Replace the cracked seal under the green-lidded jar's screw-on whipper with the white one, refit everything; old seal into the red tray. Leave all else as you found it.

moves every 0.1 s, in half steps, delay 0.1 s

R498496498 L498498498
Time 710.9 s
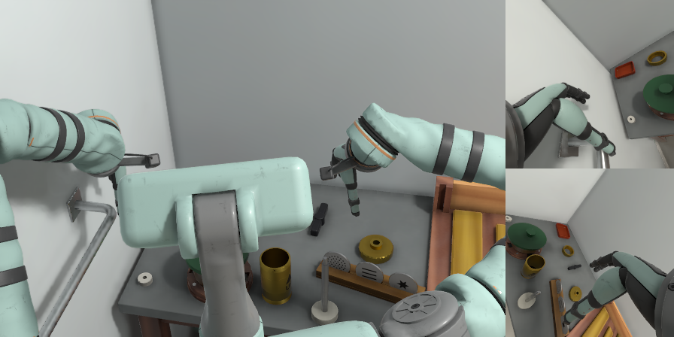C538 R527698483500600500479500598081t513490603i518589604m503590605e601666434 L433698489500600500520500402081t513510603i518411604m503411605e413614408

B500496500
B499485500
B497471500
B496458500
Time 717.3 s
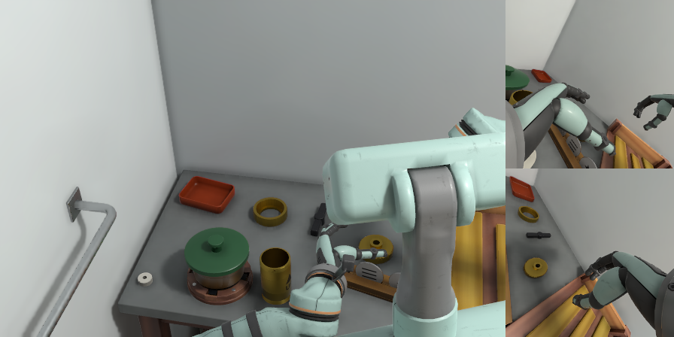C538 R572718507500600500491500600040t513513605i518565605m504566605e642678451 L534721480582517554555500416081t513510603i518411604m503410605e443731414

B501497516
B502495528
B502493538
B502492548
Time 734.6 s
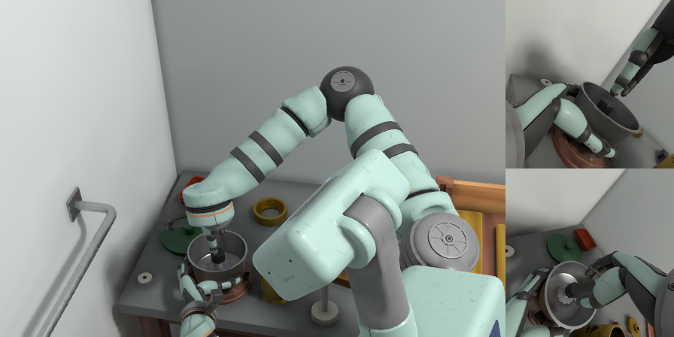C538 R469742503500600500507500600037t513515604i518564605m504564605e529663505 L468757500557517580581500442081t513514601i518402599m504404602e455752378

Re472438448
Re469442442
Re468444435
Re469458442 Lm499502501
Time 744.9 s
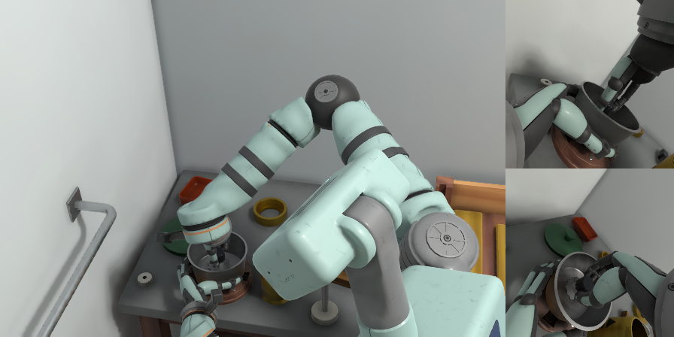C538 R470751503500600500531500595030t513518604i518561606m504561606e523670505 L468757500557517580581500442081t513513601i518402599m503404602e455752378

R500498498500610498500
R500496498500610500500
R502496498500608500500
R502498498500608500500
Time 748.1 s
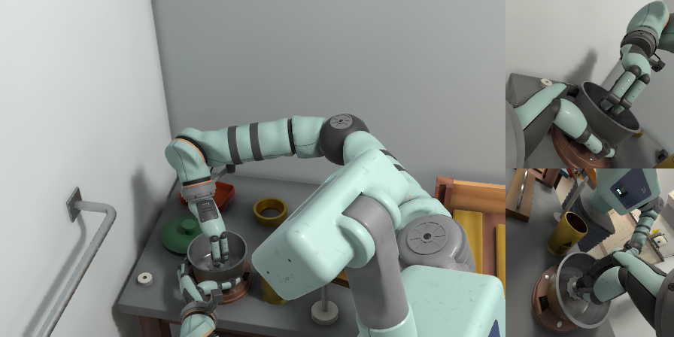C538 R469751503499600500549500413019t513524604i518556605m503555605e524692512 L468757500557517580581500442081t513513601i518402599m503404602e455752378

R503496496500388500500t502519493i499487496
R502496498502390500500t502521493
R504496499502390500500t502519493i499488496m501493497
R504496499500390500500m501493498
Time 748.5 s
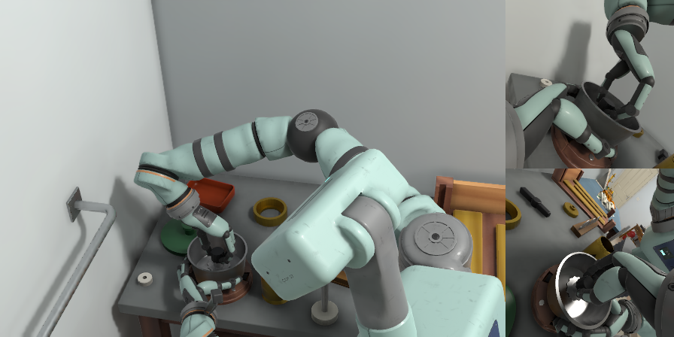C538 R469750503499600500598500478019t513524604i518556605m503554605e514683504 L468757500557517580581500442081t513513601i518402599m503404602e455752378

R502496498500390500500t502522492i499486495
R502496498500388500500t502525491i499485495m501492497
R502496498500390500500t502528489i499483494
R502496498500390500500
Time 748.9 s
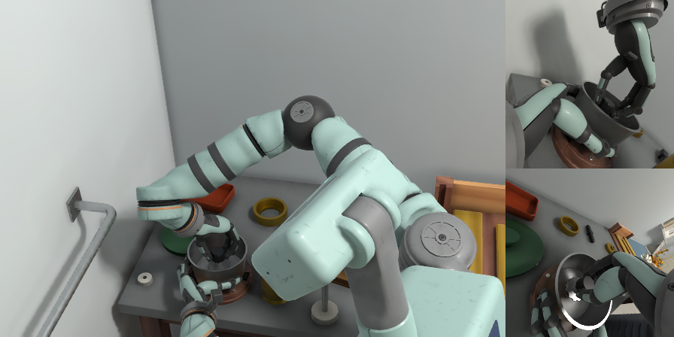C538 R469750503500600500581500558019t513523604i517555605m503554605e516674503 L468757500557517580581500442081t513513601i518402599m503404602e455752378

R502496498500390500500
R502496498500390500500t502527489
R502496498500392502500
R502496498498390502500
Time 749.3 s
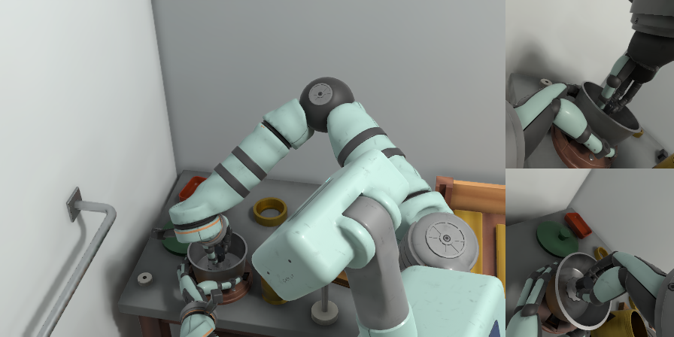C538 R469750503501600501511499599019t513523604i517555605m503554605e527668507 L468757500557517580581500442081t513513601i518402599m503404602e455752378

R502496498498390500500
R502496498498390500500
R502496498498390502500
R502496498498390502500
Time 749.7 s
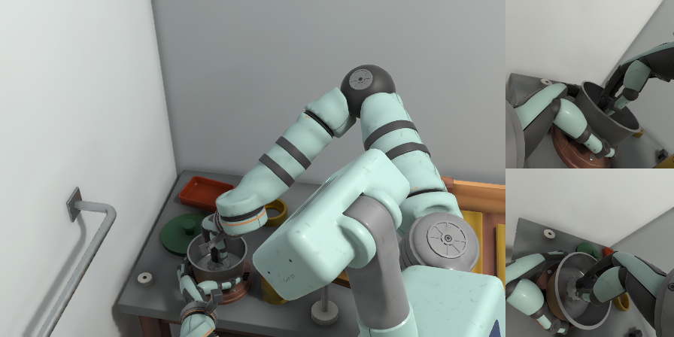C538 R469750503501600500442500581019t514523604i517556605m503554605e542669512 L468757500557517580581500442081t513513601i518402599m503404602e455752378

R502496498498404502500t500514496i500491498m500496499
R502496500498432502500t500499500i500499500m500499500e532500502
R502496500498460502500i500501500m500501500
R500496498498484502500t499498500m500502500
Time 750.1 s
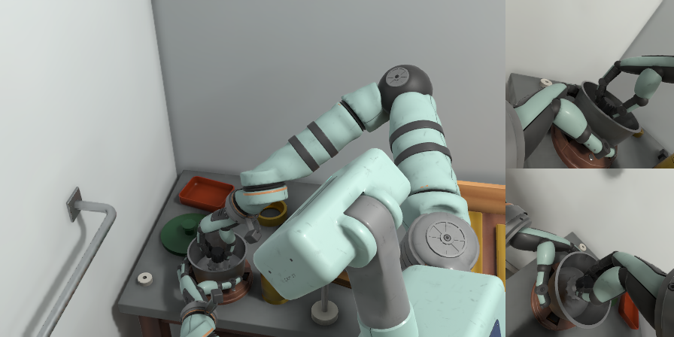C538 R470750503501600501402501521021t515522604i517558606m503554606e556671514 L468757500557517580581500442081t513513601i518402599m503404602e455752378

Rt498498500i500501500m500502500
Rt498497500i500502500m500503500
R500496498500500500500t498496500i500504500m501505500
Rt499497500i501503500
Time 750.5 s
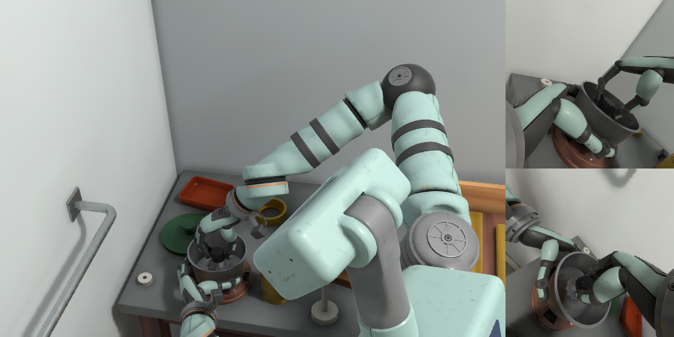C538 R470750503500600500402500518026t514520604i517560606m503557605e556671514 L468757500557517580581500442081t513513601i518402599m503404602e455752378

Ri501501500
R503498496500526500500t499500500i501499500
R503498496500570500500
R501496496500600500500
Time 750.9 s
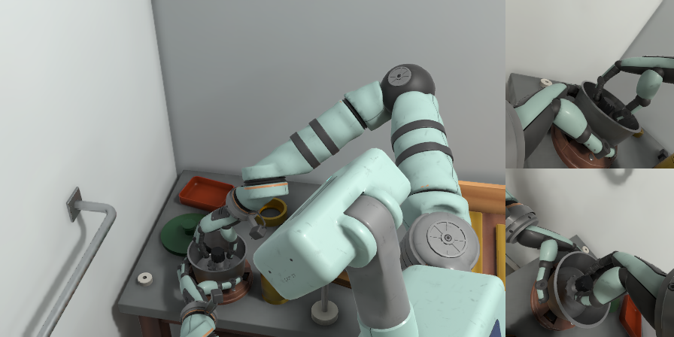C538 R470751503501600500405501532031t513518604i518561606m504561606e554672514 L468757500557517580581500442081t513513601i518402599m503404602e455752378

R498494498502610500500e417486487
R498494498502612500500
R501496496502612500500
R501496496502612500500
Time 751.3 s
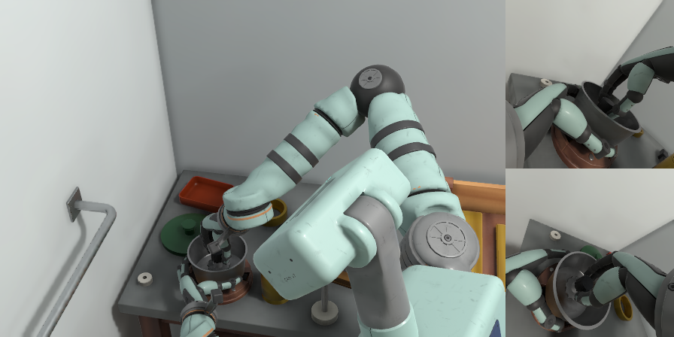C538 R470750504500600499459501591030t512518604i518561606m504561606e536669510 L468757500557517580581500442081t513513601i518402599m503404602e455752378

R503496496502612498500
R503496496500610498500
R501496496500610500500
R501496496500612500500
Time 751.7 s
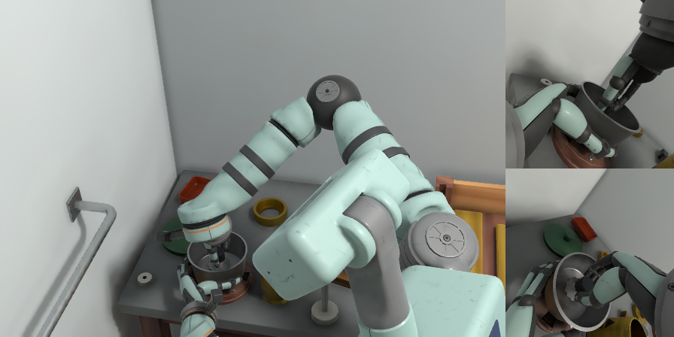C538 R470750504500600499540501592030t512518604i518561606m504561606e520672505 L468757500557517580581500442081t513513601i518402599m503404602e455752378

R503498496500610498500
R503498496500610498500
R500496498500610500500
R500496498500608500500
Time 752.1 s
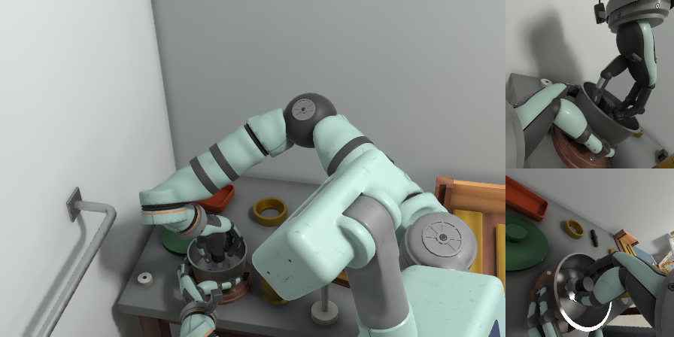C538 R470750503500600500595500530030t512518604i518561606m504561606e514679503 L468757500557517580581500442081t513513601i518402599m503404602e455752378

R502498498500608500500
R503498496500608500500
R502498498500608500500
R504498499500610500500
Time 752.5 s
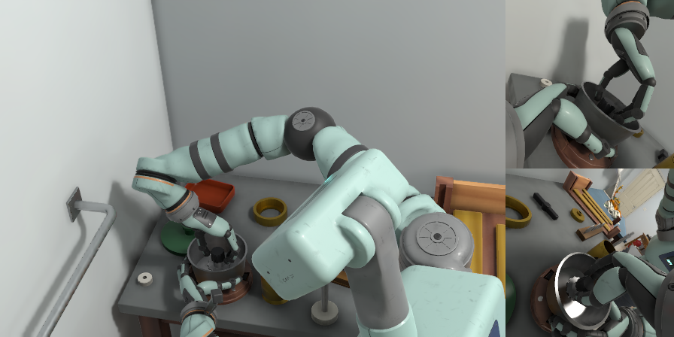C538 R469750503500600499591500459030t512518604i518561606m504561606e516686506 L468757500557517580581500442081t513513601i518402599m503404602e455752378

R504498499500610500500
R502496498502610500500
R503496496502608502500
R503498496500608502500
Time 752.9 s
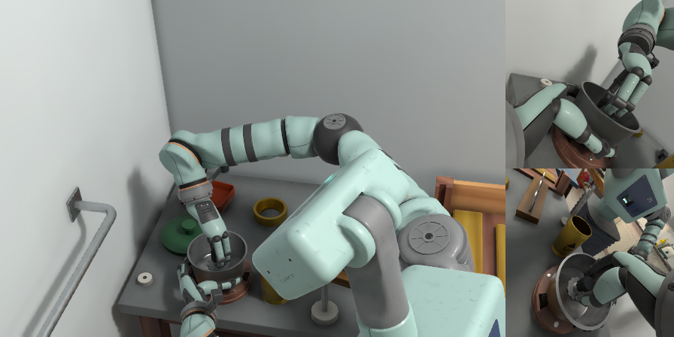C538 R470751503501600500531500405030t512518604i518561606m504561606e530695514 L468757500557517580581500442081t513513601i518402599m503404602e455752378

R503498496500610502500
R501496496500612502500 Lm501502501
R501496496500610502500
R501496496502594502500t500505500i500494500m500494500
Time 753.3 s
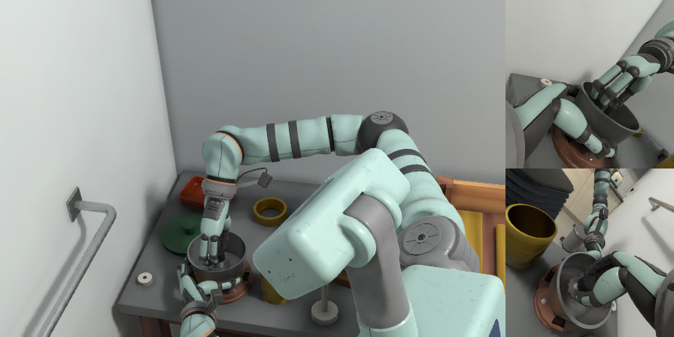C538 R470751504501600500441501419030t512518604i518561606m504561606e555697519 L468757500557517580581500442081t513513601i518402599m504404602e455752378

R501494494501568504500
R501496494499540504500t500505500i500496500m500494500
R501496496500518502500t500504500i500500499m500500499
Rt501503499i500495499m500497499
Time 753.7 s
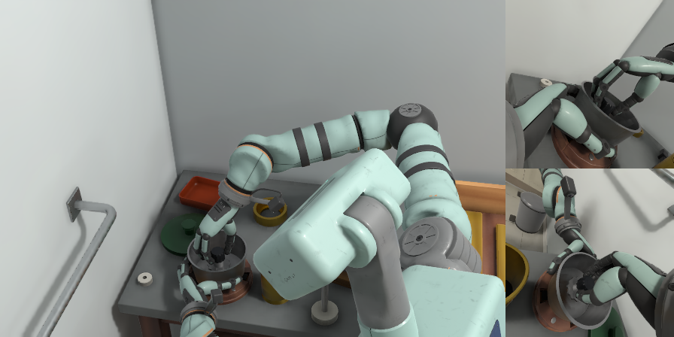C538 R470751503500600500412500452023t512522605i518557606m504557606e561694519 L468757500557517580581500442081t513513601i518402599m504404602e455752378

Rt502510497i499490497m500495498
Rt502516495i499486496m500492497
R500496498500474500500t502517495 Lm499502501
R502496498500430498500t502511497i499491498m500495499
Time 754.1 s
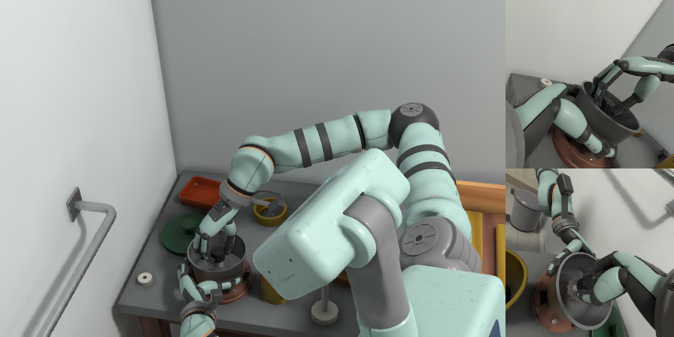C538 R470751503500600500415500447020t513523604i518556605m503555605e560695519 L468757500557517580581500442081t513513601i518402599m504404602e455752378

R502496498500400500500t501512497m500496499
R500496498500390500500t500513496i499489497 Lm500502500
R501496496502388500500t500514496i500487496m500494498
R503496496502388500500t500516495i500486496
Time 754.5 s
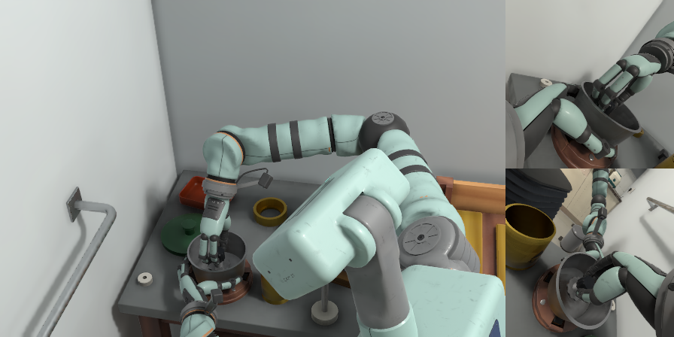C538 R470751503500600500468500405020t514523604i517556606m503556605e549698519 L468757500557517580581500442081t513513601i518402599m503404602e455752378

R503496496500388500500
R503496496502390500500i499487496
R503496496502390500500i499488496m501495498
R503496496502388500500
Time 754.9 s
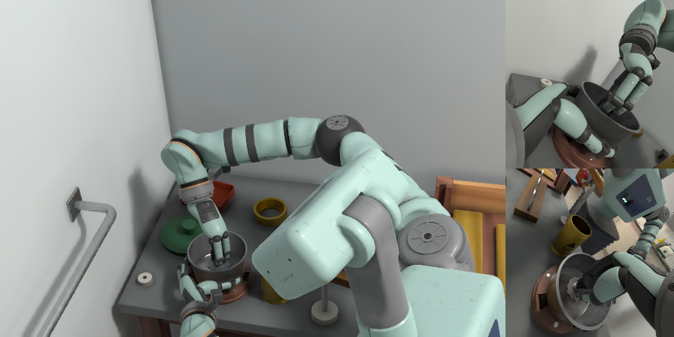C538 R470751503499600499557499418019t513523604i518555605m503555605e525693512 L468757500557517580581500442081t513513601i518402599m504404602e455752378

R501496496504388501500
R503496496504388501500
R503496496502388498500
R502496498502388498500t498517494
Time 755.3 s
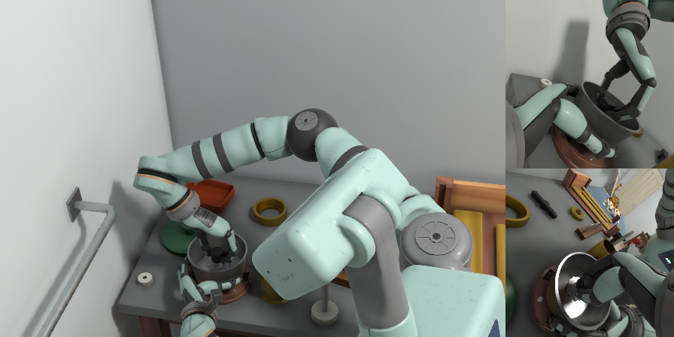C538 R469751503500600499599500487020t514523604i518555605m503554605e515683505 L468757500557517580581500442081t513513601i518402599m504404602e455752378

R502496498502386500500
R504496499502386500500
R504496499502388500500
R503496496502388500500
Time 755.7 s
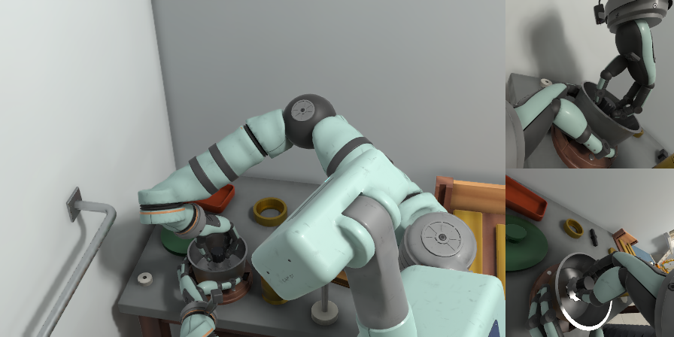C538 R470751503501600499582500557020t513522604i518555605m503554605e515676503 L468757500557517580581500442081t513513601i518402599m504404602e455752378

R502496498500388502500
R504496499500388502500
R504496497500388500500
R503496496500386500500
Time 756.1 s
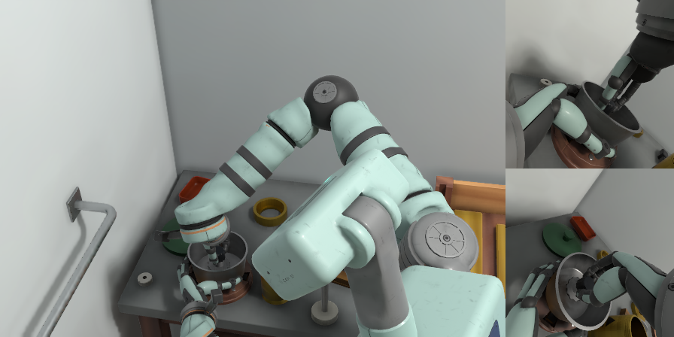C538 R469750503501600500502500600020t513522604i518555605m503554605e527669507 L468757500557517580581500442081t513513601i518402599m504404602e455752378

R503496496500386502500
R504496497498388502500
R504496497498388502500
R504496497500388502500
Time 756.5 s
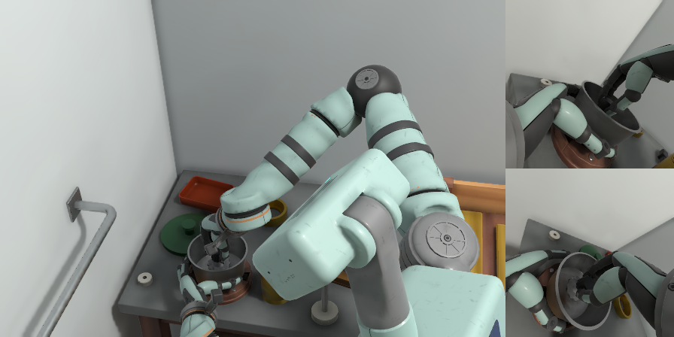C538 R469750503501600500427501568020t513523604i518555605m503554605e547671513 L468757500557517580581500442081t513513601i518402599m504404602e455752378

R504496497500402502500t499509498i499494498m500498499
R503496496498428502500t500499500i500499500m500499500
R503496496498456502500i500501500m500501500
R503496496t499498500i500501500m500502500
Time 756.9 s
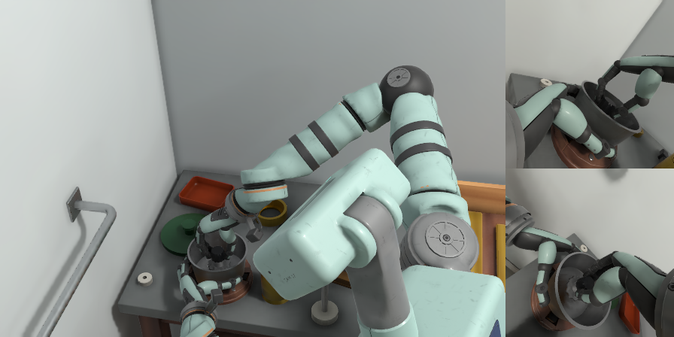C538 R470750503501600501402501520022t515521604i518557606m503555605e556672515 L468757500557517580581500442081t513513601i518402599m504404602e455752378

Rt499498500i500501500m500503500
Rt499497500i500502500m500503500
Ri500502500 Lt501498501
hold
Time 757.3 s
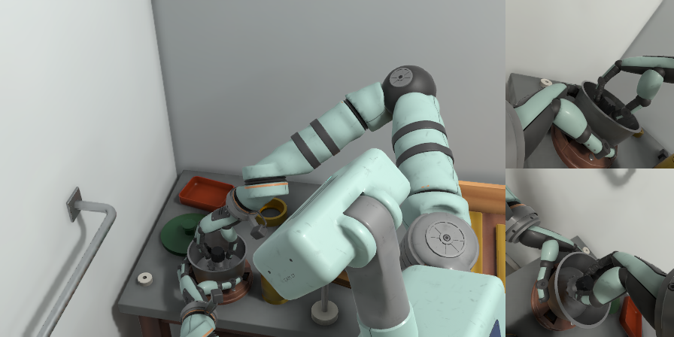C538 R470750503500600500402500518027t514519604i518559606m503558605e557672515 L468757500557517580581500442081t513513601i518402599m504404602e455752378

R503496496500506500500i500501500m500502500
R503498496500544500500e478498499
R501498496500588500500
R498494498502608500500
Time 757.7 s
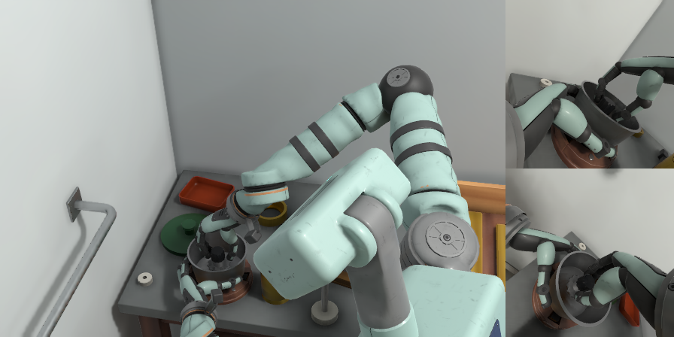C538 R470751503501600500413501549030t513518604i518560606m503560605e553672514 L468757500557517580581500442081t513513601i518402599m503404602e455752378

R498494498502612500500e404488481
R501496496502610500500
R503496496502610500500
R503496496500612500500
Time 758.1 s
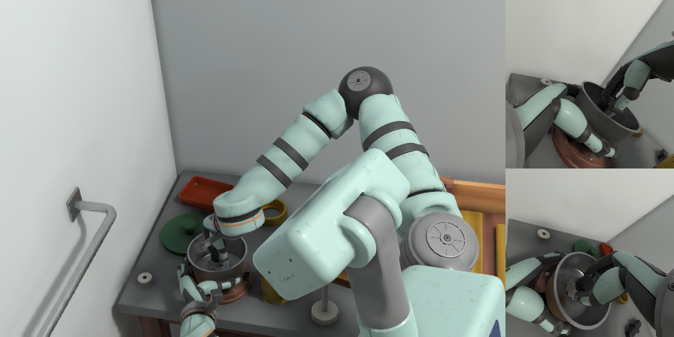C538 R470750503500600500478500598030t513518604i518560606m503560605e534669510 L468757500557517580581500442081t513513601i518402599m504404602e455752378

R501496496500612498500
R501496496500610498500
R501496496500610498500 Lt500498501
R503498496500610498500
